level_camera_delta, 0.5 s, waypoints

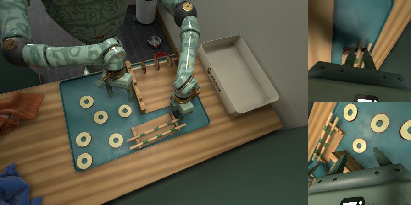R -71 627 245, 10 90 -42, -94 22 27, 80. L 201 668 182, 15 93 -35, 37 -38 -85, 26. Base. Camera 1527, 11 93 34, 99 -12 0

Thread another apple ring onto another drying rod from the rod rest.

R510545466464442515500 L500500500 B500500500
